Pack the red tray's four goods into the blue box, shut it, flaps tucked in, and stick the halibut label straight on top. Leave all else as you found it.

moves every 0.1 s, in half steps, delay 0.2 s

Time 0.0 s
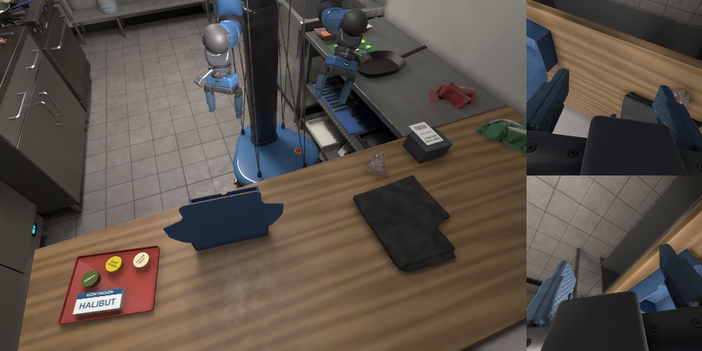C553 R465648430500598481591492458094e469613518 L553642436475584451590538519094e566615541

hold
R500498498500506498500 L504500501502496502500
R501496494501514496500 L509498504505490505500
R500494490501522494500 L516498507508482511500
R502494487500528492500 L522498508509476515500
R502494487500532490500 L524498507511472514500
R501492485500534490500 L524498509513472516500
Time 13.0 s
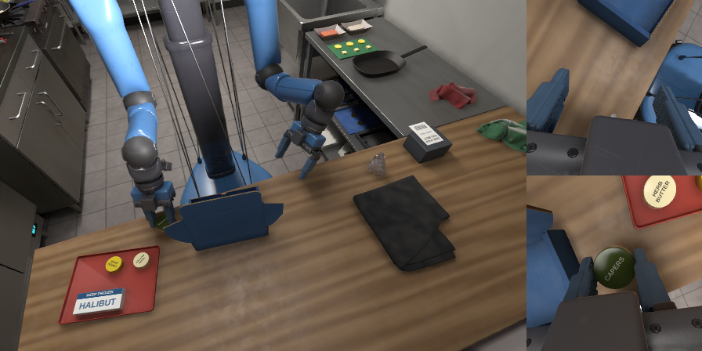C553 R427669338501594466400500497042e397634430 L516656377459586469440500580094e503633460

R604502520500490498500
R604502522502490498500
R604502520502490498500
R604502520500490500500
R602502522500490500500
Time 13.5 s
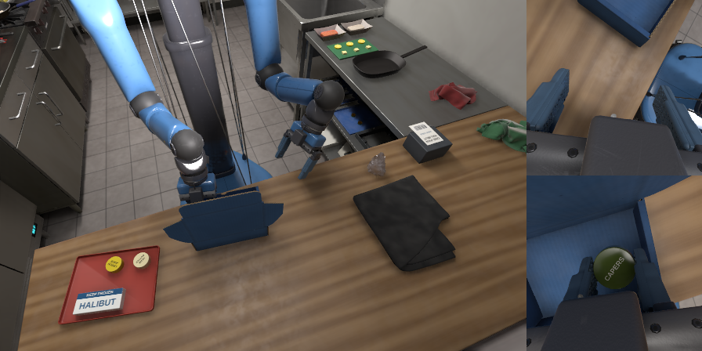C553 R456670344504594466401500488042e404633425 L516656377459586469439500580094e503633460

R596500521500490498500
R575500516500492498500
R551500512
R525500505
R508498500
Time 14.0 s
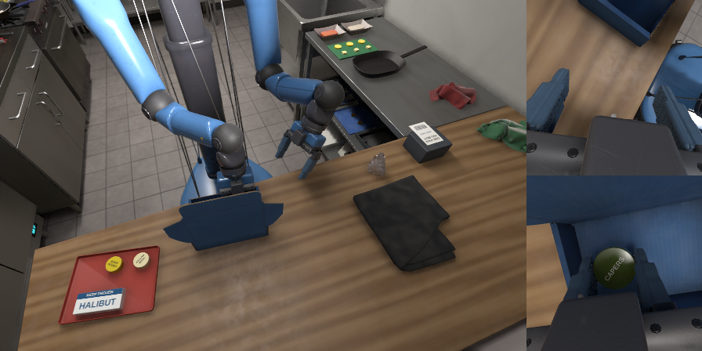C553 R481671348507594466402500480042e416630419 L516656377459586469439500580094e503633460

hold
hold
R498516500500498500500
R500534498
R500550498502500500500
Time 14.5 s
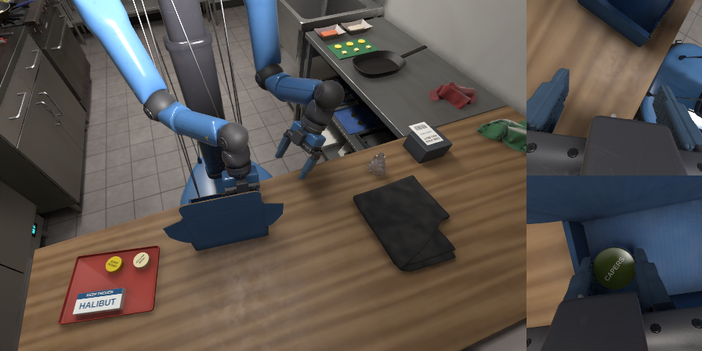C553 R483671349507594466402500479042e418629419 L516656377459586469440500580094e503633460

R499556496
R499554496
R500546498
R500532500
R500518502500498500510
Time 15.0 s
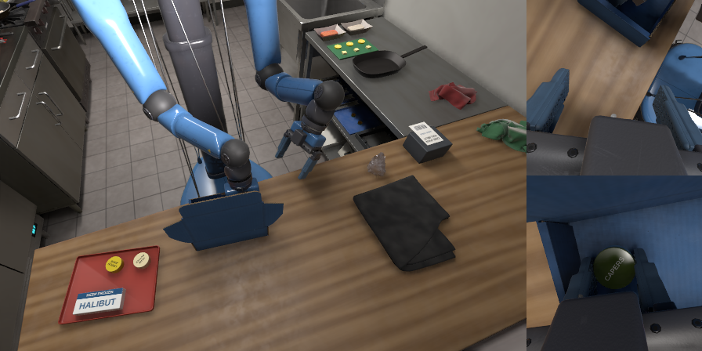C553 R483685348507594467402500479042e417629419 L516656377459586469439500580094e503633460

R500508500
R500502500500500500500
hold
hold
hold
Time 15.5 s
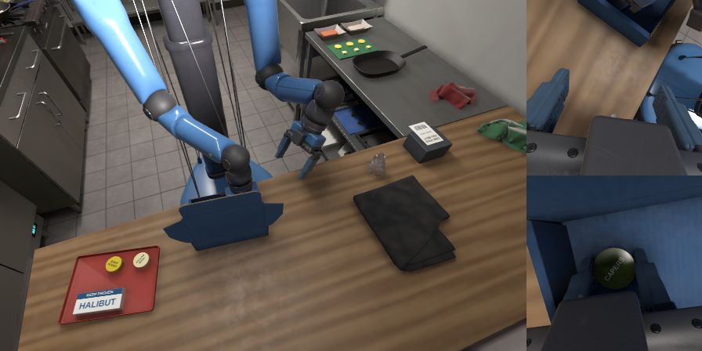C553 R483689348507594467402500479045e417629419 L516656377459586469440500580094e503633460

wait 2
R497480507
R496456513
R493430514
R481414508
R448432496500502500500
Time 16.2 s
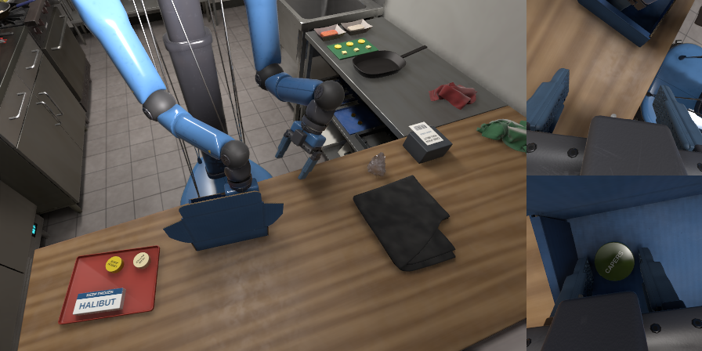C553 R483684349508594467402500479052e417630420 L516656377459586469440500580094e503633460

R415460484
R398482478500504502500
R393494477
R393498477
R393498477500504500500
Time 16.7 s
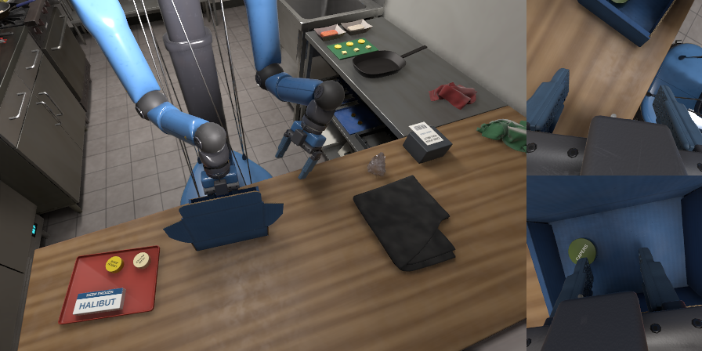C553 R466669348507594467402500480052e408632423 L516656377459586469440500580094e503633460

R393500477
R395500476500504502500
R397502474
R396504470500502502500
R397508466500504502500
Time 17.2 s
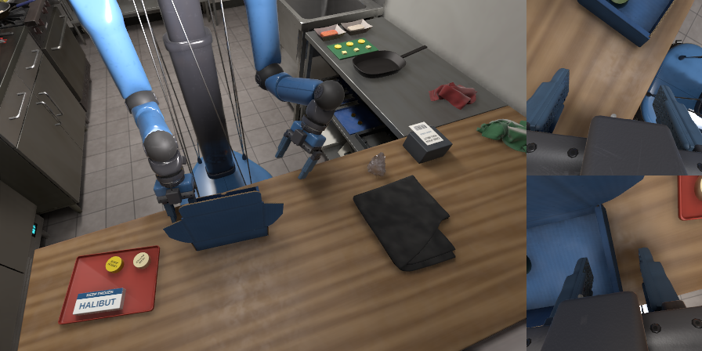C553 R437669341506594467402501483052e398634430 L516656377459586469440500580094e503633460

R400510461
R402514457500502500500
R403518454500504500500
R407518451500504502500
R411518455
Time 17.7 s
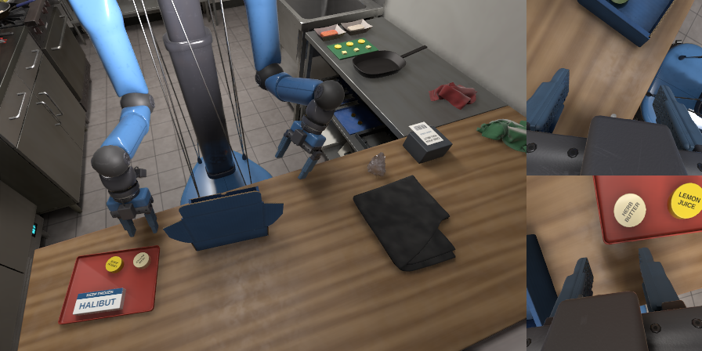C553 R409671332506594468401501485052e395634428 L516656377459586469440500580094e503633460

R429514463500502502500
R452508475
R475504489
hold
hold
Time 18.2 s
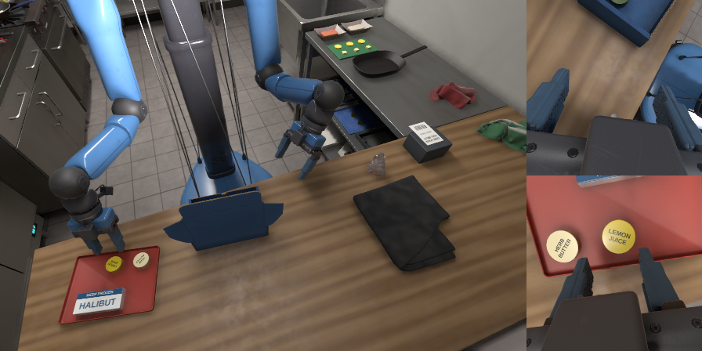C553 R388676321505595468401500487052e392632419 L516656376459586469440500580094e503633460

hold
hold
hold
R500510492
R503524485500502498500
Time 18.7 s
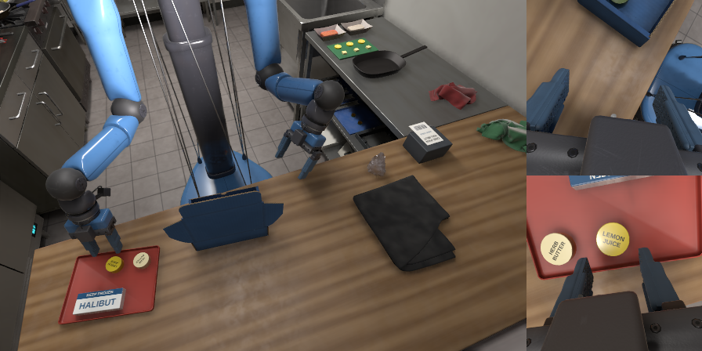C553 R387676321504595468401500487052e392632419 L516656377459586469440500580094e503633460

R504532481
R502536481500500500497
R501532484
R502526489
R502522491
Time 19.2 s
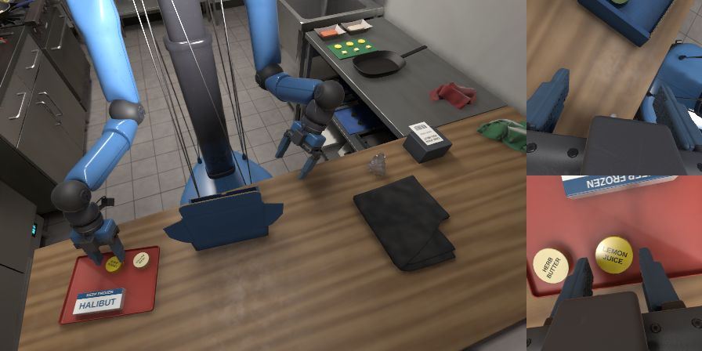C553 R387684317505595468401501487052e392632416 L516656377459586469439500580094e503633460

R501520494498502500497
R501512496
R500504500500500500497
R500498500
R500498500500500500497
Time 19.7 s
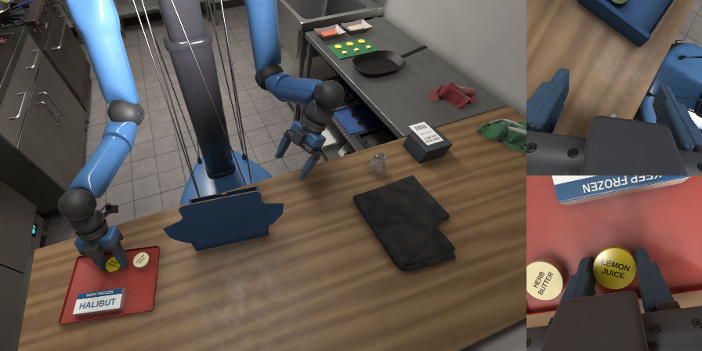C553 R388689315504595468401500488043e392631414 L516656377459586469440500580094e503633460

hold
hold
R500480500
R500458502
R508440511
R517432525
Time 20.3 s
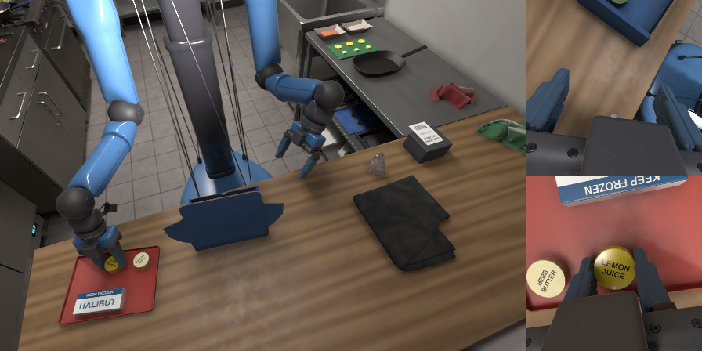C553 R388686315504595468401500488042e392631414 L516656377459586469440500580094e503633460

R534442548500498500500
R553460569
R566472573500498500500
R573478569500496500500
R583486559
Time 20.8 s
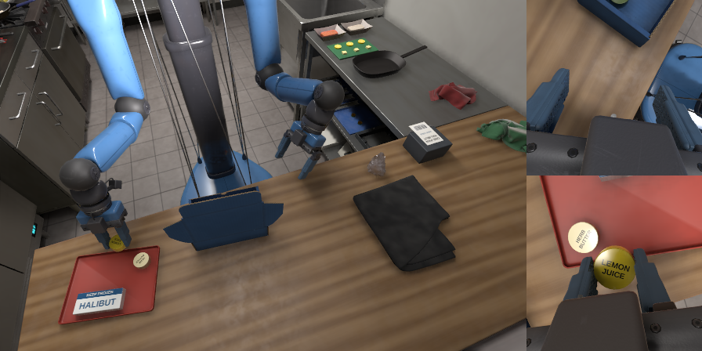C553 R397671327504594467401500487042e394633422 L516656377459586469440500580094e503633460

R591494547502496500500
R596500540
R597504536500496498500
R599504535500496498500
R599502535
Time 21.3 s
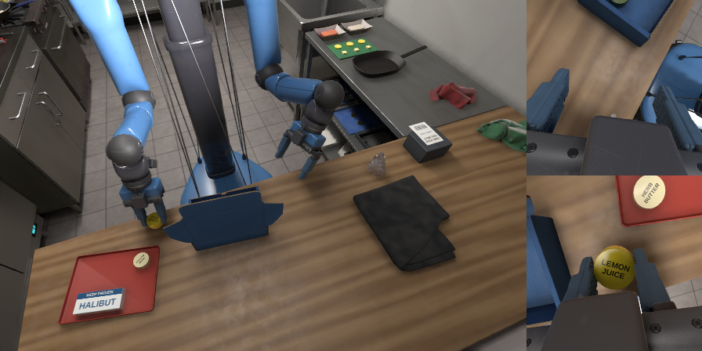C553 R421669340505595468401500484042e395634433 L516656377459586469440500580094e503633460

R599502535500496500500
R597502536
R598502533502496498500
R598502533502496498500
R597502534500496498500
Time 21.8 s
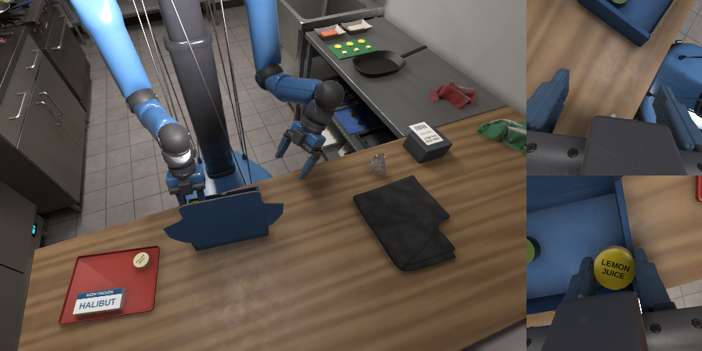C553 R448669350506594468402499481042e398634432 L516656377459586469440500580094e503633460

R590502531500496500500
R570500525500496500500
R549500519
R524500509
hold
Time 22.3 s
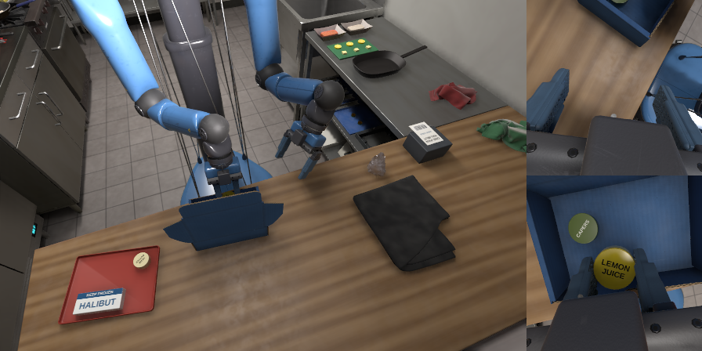C553 R472670357507594468402499478042e407633427 L516656377459586469440500580094e503633460

hold
hold
R500516500502498498500
R500534500
R500550498
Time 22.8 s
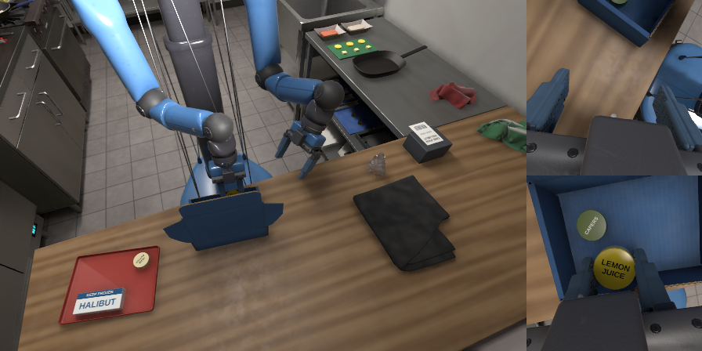C553 R474670358508594468403500478042e409632426 L516656377459586469440500580094e503633460

R500560498
R500558500
R500546500
R500532500
R500520500500500500510
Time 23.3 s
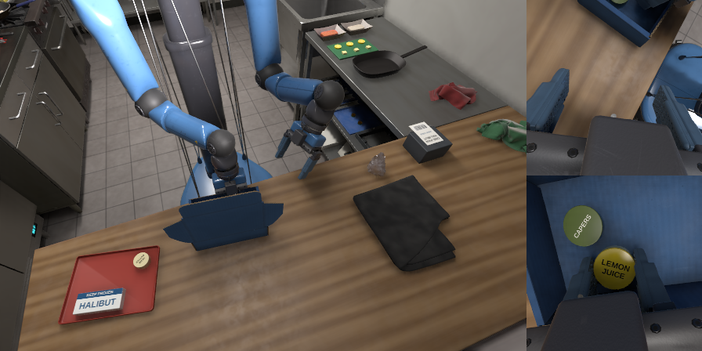C553 R474685358508595469403501477042e407633427 L516656377459586469439500580094e503633460

R500510500
hold
hold
hold
hold
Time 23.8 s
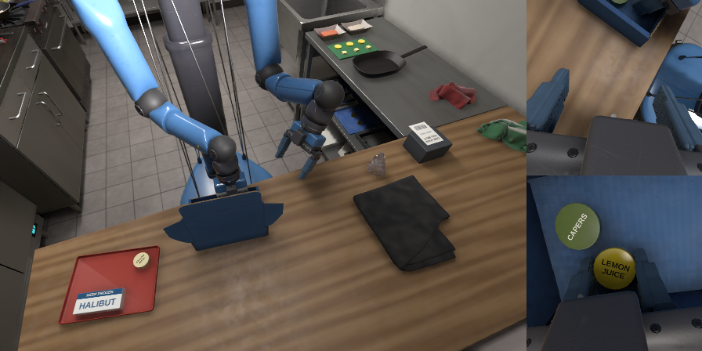C553 R474689358508595469403501477050e407633427 L516656377459586469440500580094e503633460

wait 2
R497480507
R494456511
R492428510
R484414503
R453430487500502500500
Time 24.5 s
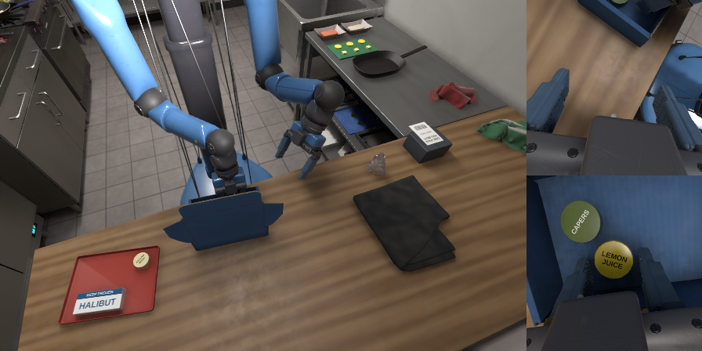C553 R473682359508595469403501477052e406633428 L516656377459586469440500580094e503633460

R420460469500504500500
R404484458500506502500
R401494455500506502500
R399498455500506500500
R401498455500506500500
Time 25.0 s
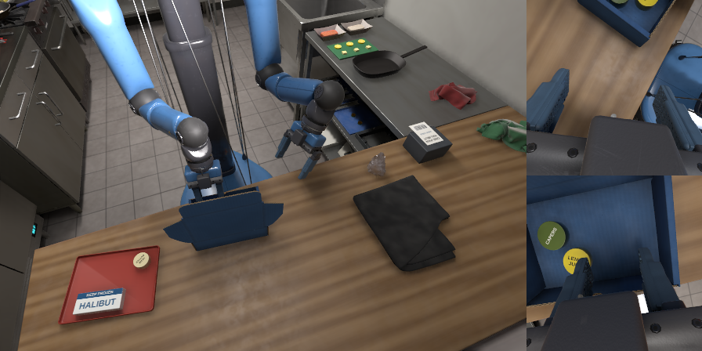C553 R455669353507595469402501480052e401634430 L516656377459586469440500580094e503633460

R403500454
R403504452498504502500
R404508448498506502500
R409514443500506502500
R416522437500506500500
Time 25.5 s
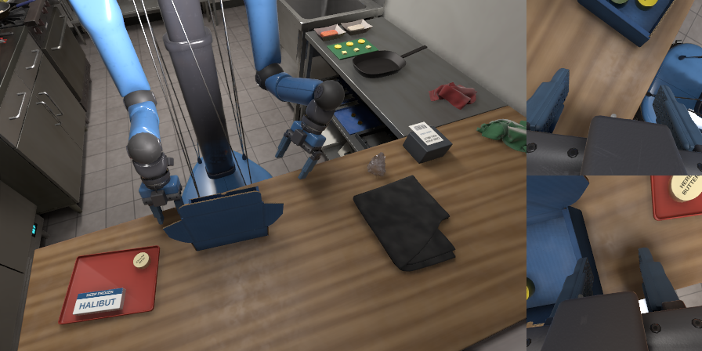C553 R428670340506595468401501484052e397634431 L516656377459586469439500580094e503633460

R426528437
R443522448498504502500
R462516463
R480508482
R495502495
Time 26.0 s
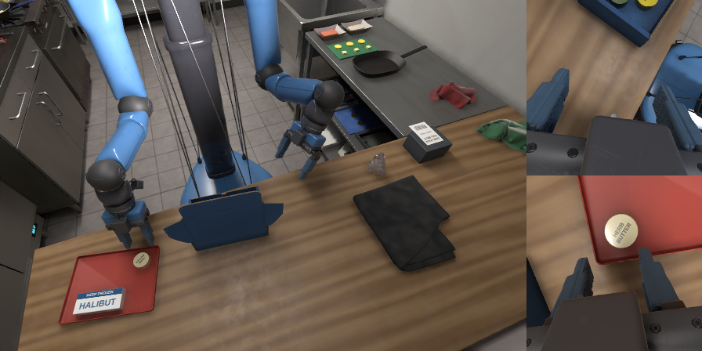C553 R408675325505595468401501488052e396633423 L516656376459586469439500580094e503633460

hold
hold
R502518489
R502536477500502500497
R502542477
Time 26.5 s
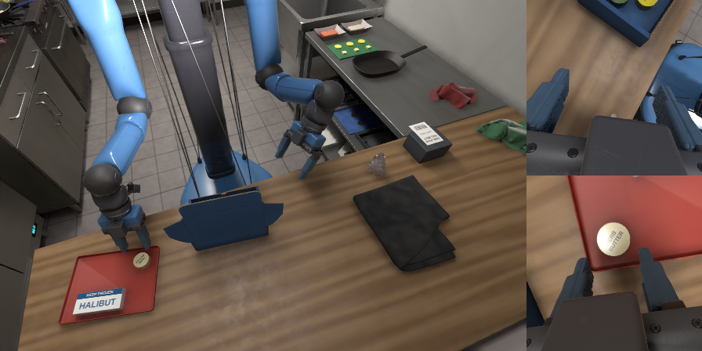C553 R406677323504595468401500489052e396633421 L516656377459586469440500580094e503633460

R502538481
R503534485
R502528489500500500497
R501514494
R500504498498500500497
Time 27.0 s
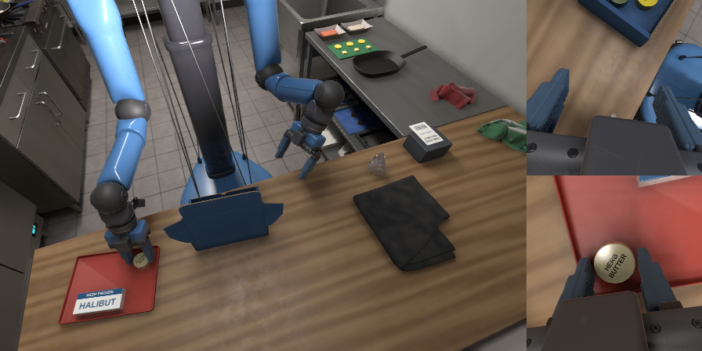C553 R407687318504595468401500489046e396632417 L516656377459586469440500580094e503633460

hold
R500500502500500500497
hold
hold
R500496500
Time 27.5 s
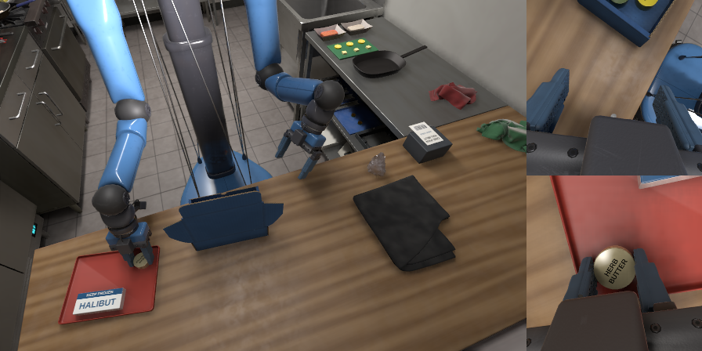C553 R407689317504594467401500490042e396632416 L516656377459586469440500580094e503633460

R500482500
R500462502
R504442509
R511432522500498500500
R524440548500496500500
R539458570500494500500
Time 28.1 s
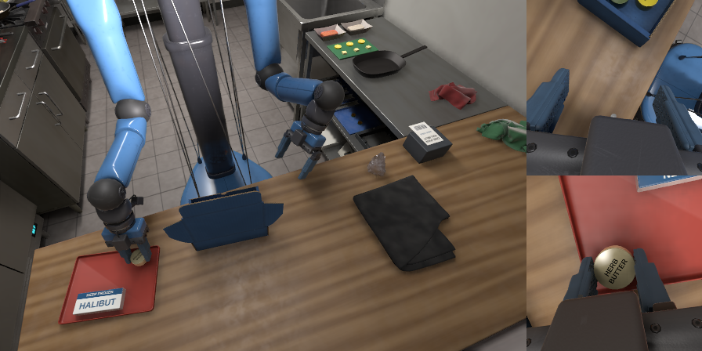C553 R407681318504595468401500490042e396632417 L516656377459586469440500580094e503633460

R556470574500492500500
R570476565500490500500
R584488544502490500500
R595496526502488500500
R600502512500488500500
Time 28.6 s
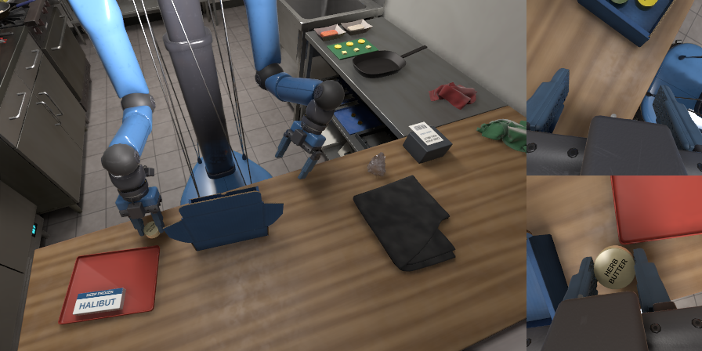C553 R420669335506594467401500483042e397634428 L516656377459586469440500580094e503633460

R602504508500488500500
R602504508502488500500
R602502508500488498500
R600502509500488498500
R593502508500490498500
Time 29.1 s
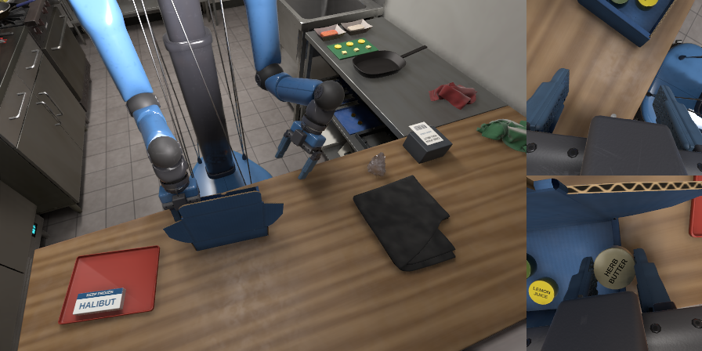C553 R447670339508595469404499472042e402633424 L516656376459586469440500580094e503633460

R573502506500492500500
R548502505500494500500
R525500501
hold
hold
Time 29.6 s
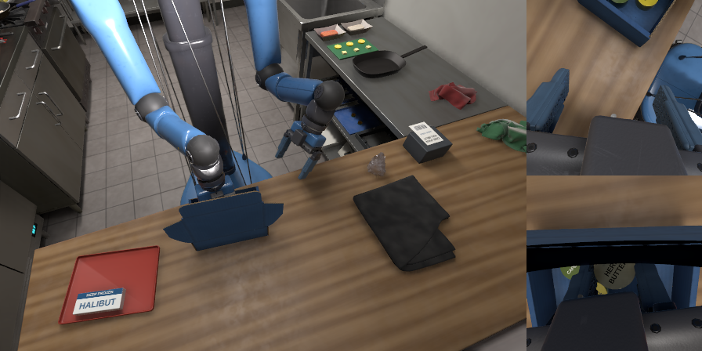C553 R469670340511595469407499465042e411630418 L516656377459586469439500580094e503633460

hold
hold
R502516500
R502534498500498500500
R501550496
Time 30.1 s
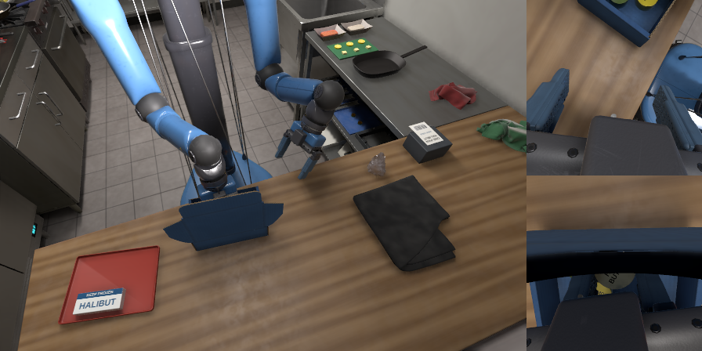C553 R470670340512595469407500464042e412630418 L516656377459586469440500580094e503633460

R501558494
R501554494
R499544496500498498500
R500532500
R500520502500500500510
